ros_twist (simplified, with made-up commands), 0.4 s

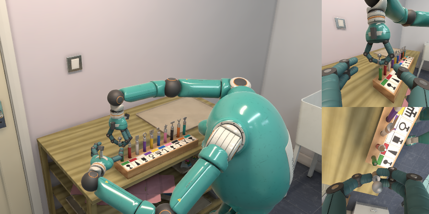R 516 127 140, -7 3 -100, -99 12 7, 7, tips 0 -13 129, 12 10 131, -12 10 130. L 512 228 185, 19 -98 -5, -98 -19 -7, 80, tips 0 49 145, 12 -48 147, -12 -48 147. Base. Camera -72 1271 977, 29 -85 -45, -94 -34 3

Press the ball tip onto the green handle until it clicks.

right_twist: {linear: {x: -0.001, y: 0.002, z: -0.020}, angular: {x: -0.03, y: 0.05, z: 0.08}}
right_gripper: {position: 0.000}
right_thumb: {thumb_x: 0.000, thumb_y: 0.000, thumb_z: 0.000}
right_index: {index_x: 0.000, index_y: 0.000, index_z: 0.000}
right_middle: {middle_x: 0.000, middle_y: 0.000, middle_z: 0.000}
left_twist: {linear: {x: 0.000, y: 0.000, z: 0.000}, angular: {x: 0.00, y: 0.00, z: 0.00}}
left_gripper: {position: 0.080}
left_thumb: {thumb_x: 0.000, thumb_y: 0.000, thumb_z: 0.000}
left_index: {index_x: 0.000, index_y: 0.000, index_z: 0.000}
left_middle: {middle_x: 0.000, middle_y: 0.000, middle_z: 0.000}
cmd_vel: {linear: {x: 0.000, y: 0.000}, angular: {z: 0.000}}
